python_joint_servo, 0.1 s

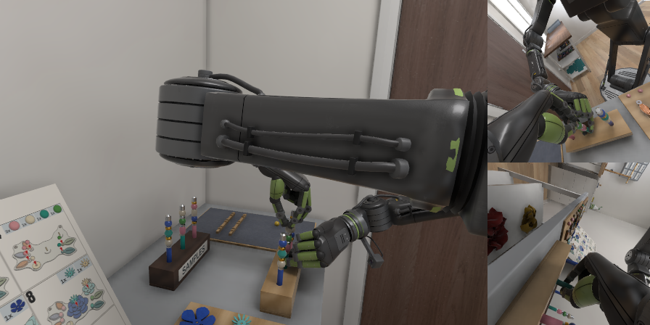R joints 70 -1 -101 56 -14 36 4, 483 248 70, 46 81 -37, -87 50 0, 0, tips 16 36 124, 16 55 125, 7 45 63, -10 43 56, -22 42 51. L joints 93 50 -98 75 131 -83 -89, 486 250 154, 0 -1 -100, 35 94 -1, 0, tips 18 -40 124, 24 -52 125, 6 -56 125, -10 -43 56, -22 -42 51. Torso joints 471. Base. Camera -65 479 404, 95 -22 -21, -22 -97 3
right.servo_j([1.220, -0.025, -1.757, 0.984, -0.252, 0.624, 0.070])
right.gripper.move(0.000)
right.move_thumb(0.016, 0.036, 0.124)
right.move_index(0.016, 0.055, 0.125)
right.move_middle(0.007, 0.045, 0.063)
right.move_ring(-0.010, 0.043, 0.056)
right.move_little(-0.022, 0.042, 0.051)
left.servo_j([1.618, 0.865, -1.713, 1.310, 2.284, -1.442, -1.562])
left.gripper.move(0.000)
left.move_thumb(0.018, -0.040, 0.124)
left.move_index(0.024, -0.052, 0.125)
left.move_middle(0.006, -0.056, 0.125)
left.move_ring(-0.010, -0.043, 0.056)
left.move_little(-0.022, -0.042, 0.051)
torso.move(0.471)
base.move(0.000, 0.000, 0.000)

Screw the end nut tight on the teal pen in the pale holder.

right.servo_j([1.221, -0.023, -1.757, 0.987, -0.252, 0.624, 0.070])
right.move_thumb(0.018, 0.059, 0.115)
right.move_index(0.021, 0.032, 0.114)
right.move_middle(0.007, 0.046, 0.063)
left.servo_j([1.604, 0.788, -1.692, 1.219, 2.268, -1.590, -1.739])
left.move_thumb(0.016, -0.050, 0.120)
left.move_index(0.022, -0.048, 0.123)
left.move_middle(0.006, -0.050, 0.122)
left.move_little(-0.021, -0.042, 0.051)
